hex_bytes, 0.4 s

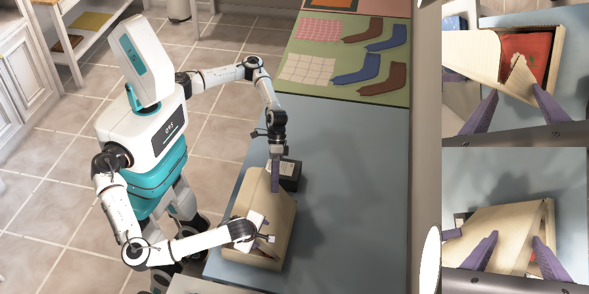R 48 1287 900, 27 82 51, -45 58 -68, 70. L 114 1287 1107, -8 82 -57, 4 57 82, 71. Base. Camera 1452, -5 69 72, 100 7 0

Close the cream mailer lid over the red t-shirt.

7AF84784C83B81676E74084F84A84F8387FE899726800800800
